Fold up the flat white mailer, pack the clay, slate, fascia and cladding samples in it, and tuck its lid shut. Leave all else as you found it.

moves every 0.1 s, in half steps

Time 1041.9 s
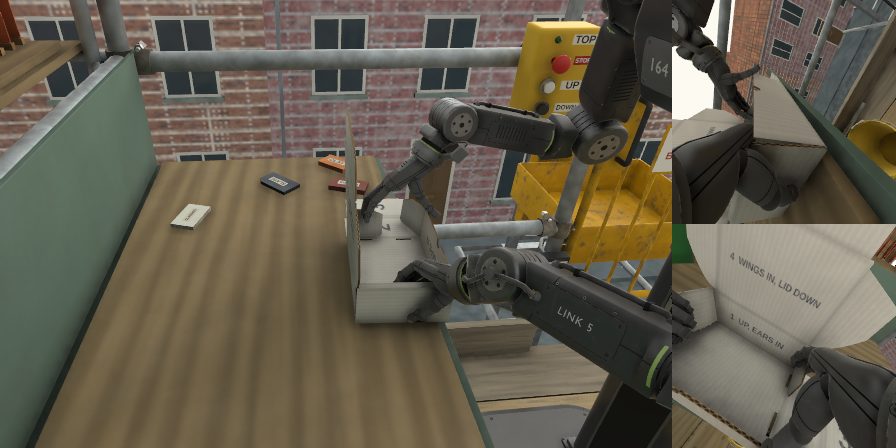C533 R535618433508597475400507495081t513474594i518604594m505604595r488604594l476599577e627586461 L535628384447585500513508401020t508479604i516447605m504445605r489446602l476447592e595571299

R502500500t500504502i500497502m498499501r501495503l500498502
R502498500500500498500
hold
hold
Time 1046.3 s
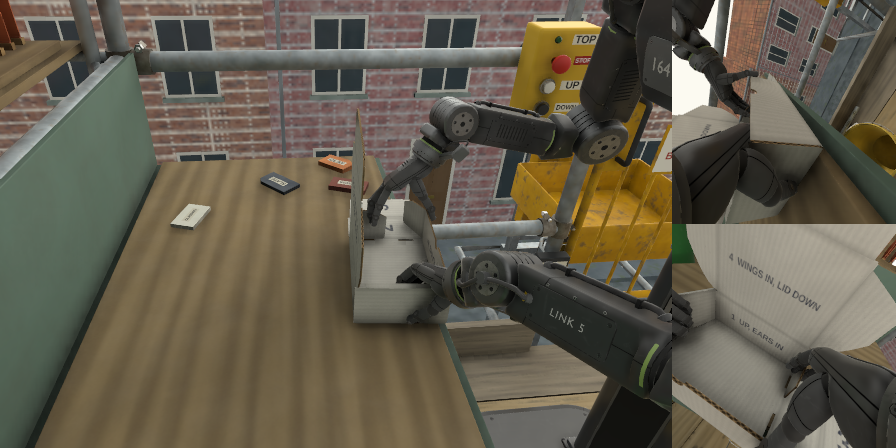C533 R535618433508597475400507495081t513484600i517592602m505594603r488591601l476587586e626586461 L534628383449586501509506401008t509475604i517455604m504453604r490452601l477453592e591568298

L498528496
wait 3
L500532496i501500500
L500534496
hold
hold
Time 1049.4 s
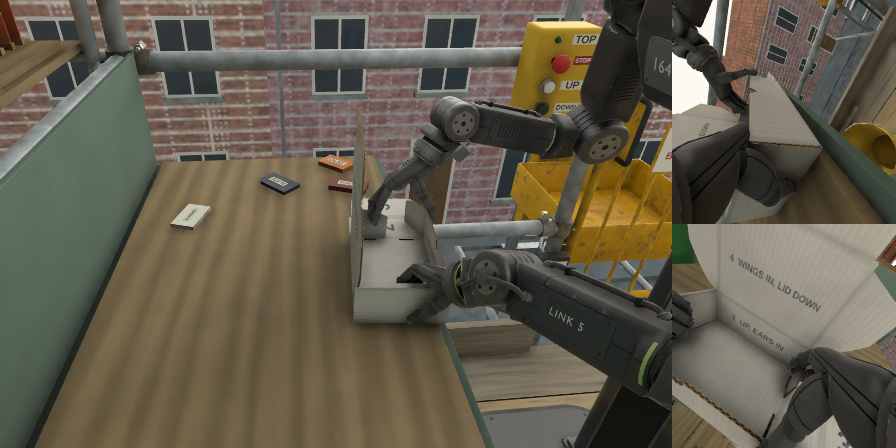C533 R535618433508597475400507495081t513484600i517592602m505593603r488590602l476587586e626586461 L535629383450586500509505401004t509473604i519458603m504456603r490454601l476454592e591568298

hold
hold
L498526496502502506500t504483495i499504498m500502499l500501500
L500516498502502504500t501500500i500500501m500500501l501500500
L500506500502502502500t500501500i500499500m500499500r500499500l500499500
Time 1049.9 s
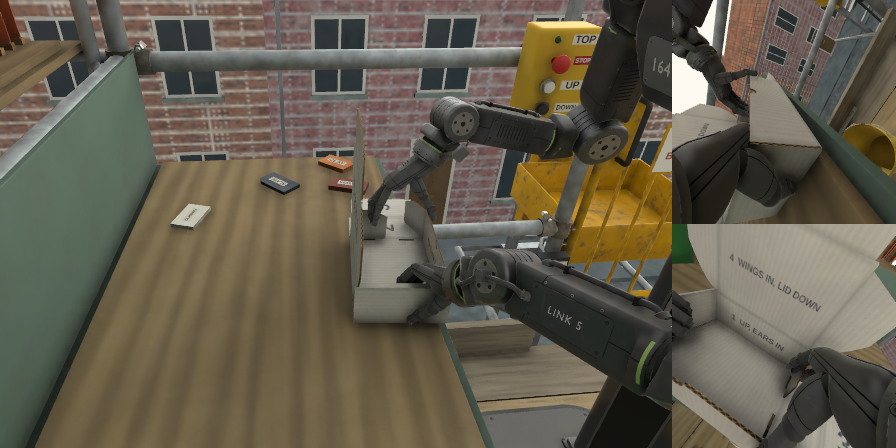C533 R535618433508596475400507495081t513484600i517592602m505593603r488590602l476587586e626586461 L535629383451587500509505401006t508476604i519458603m504456604r490454601l477453592e590568298

L500496500t500501500i500498500m500498500r500498500l500498500
L494488500502502506500t501501500i501497500m500497500r500497500l500497500
L488484498502504510500t501501500i501497500m500497500r500496500l500497500
L486482497504506510500t502503500i501492501m500493501r500494501l501494500
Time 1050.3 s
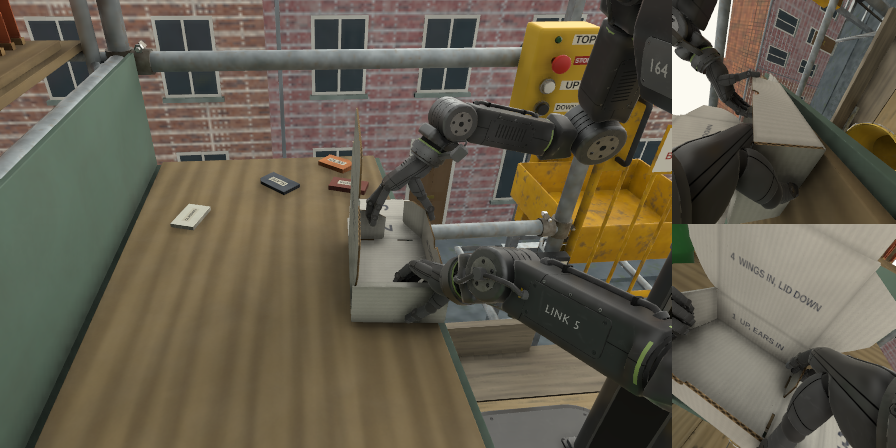C533 R535618433508596475400507495081t513484600i517592602m505594603r488590601l476587586e626586461 L533627383449586501508506400013t509478604i520453604m504452604r490450601l477450592e590567298

L486482497504508510500t503502500i499490501m500493501r500494501l500494500
Lt503500500i497490501m500494501l500494500
Lt502498500i497493501l500495500
R502502500 L500498500i498499500r500499501l500497500
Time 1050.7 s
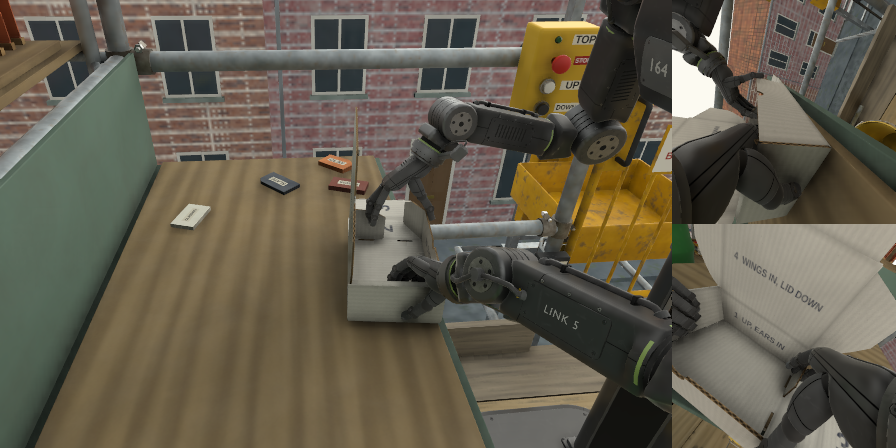C533 R535618433508596475400507495081t513484600i517592602m505594603r488590601l476587586e626586461 L532625383446584504505507400023t512479604i518443605m504444605r490445601l477444592e589565297

Li500502500m499500500
Lt501498500
hold
Rr501498501 L500500500500500502500t501495499m500501500r500505500l500505500
L496500498500502502500t501486496i499506498m501504498
L492500498500504504500t502478493i499510497m501506498
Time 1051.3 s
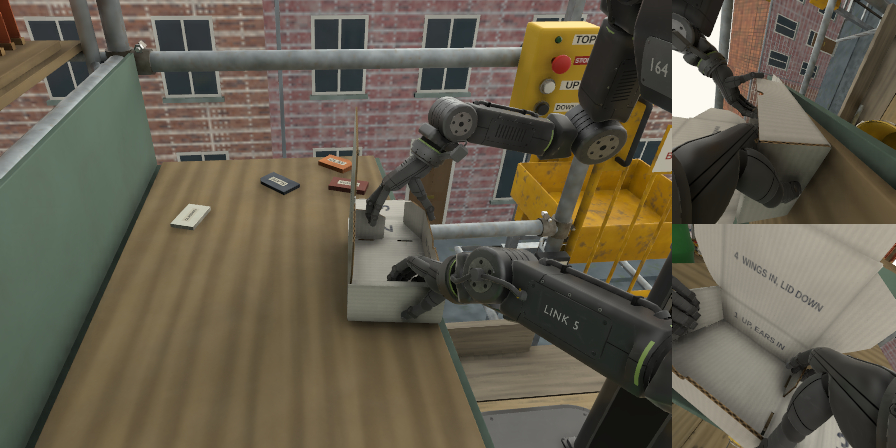C533 R535618433508596475400507495081t513484600i517592602m505594603r488590602l476587586e626586461 L531625383445584504504507400021t513478604i518444605m503444605r490446603l477445592e589565297

L490500498500504504500t502477492i499510497m500506498r500504498
L490500498500504504500i500507498r500505498l500502500
L492500498500504504500i500505498m500504499r500505498l500503499
L494498496500504504500t502484493i500505498r500504499
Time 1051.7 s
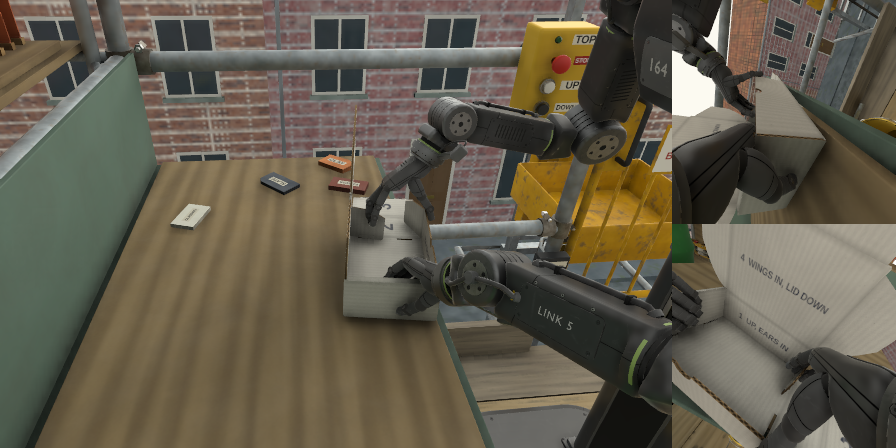C533 R535618433509596475400508495081t513484600i517592602m504594603r488589602l476587586e626586461 L529625382444583505502507400006t513469603i517451603m503450604r489449602l477447592e587564296

L496498496t501483493i500506498m500504499
Lm500504499
Lr501505498
Lt502482493m500505499
Li500506498m500505498
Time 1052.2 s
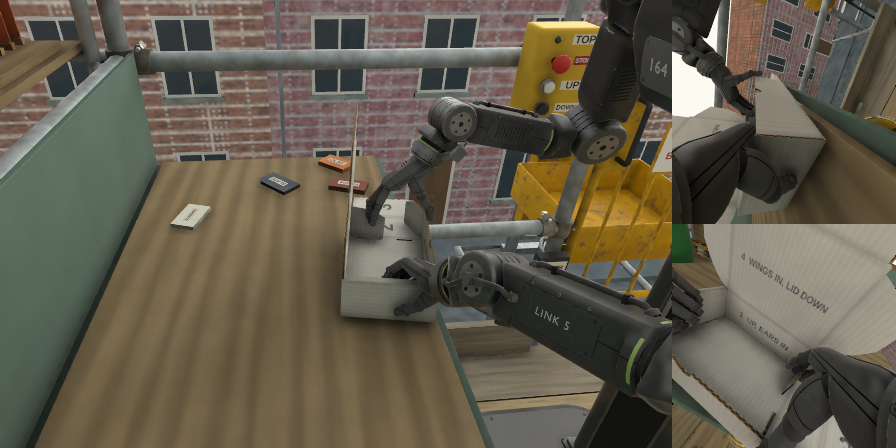C533 R535618433509596475400508495081t513484600i517592602m504595603r488589602l476587586e626586461 L529625382443582505500506400005t513469603i517452603m503450604r490449602l477447591e586563296

Lr500504499
Rt500498500i500504498m499502499r501508496l500508495
L502500500t501483493i499506499
Rt500499499m499502499 L502508500t501485494i499504499m501504498
Rt500499499r502504498 L502516500t501487495l500501500
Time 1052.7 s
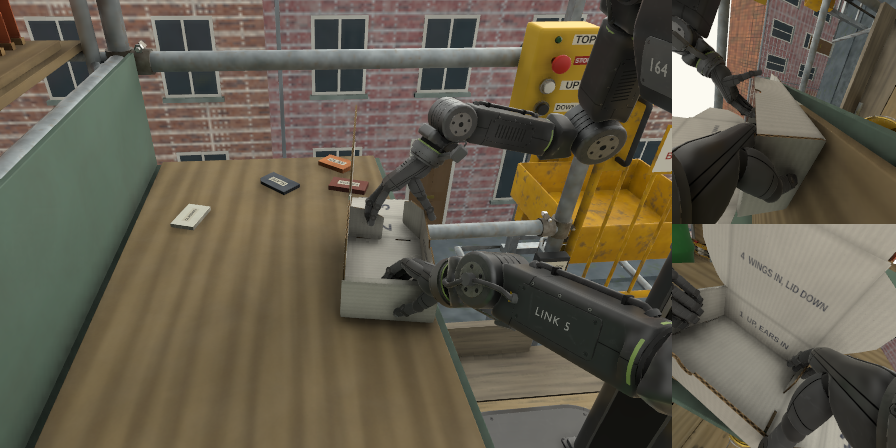C533 R535618433509596475400508495081t512482600i517596601m505598601r488595599l476594581e626586461 L529625382443582505501506400005t513469603i517452604m503450604r489449602l477448591e587563296

Rm498500500r502504498 L502520500t500489496i500503499m500503499
Rm498499500r503504498 L502516498i500502499
L502498500
Rm497498500r504504498
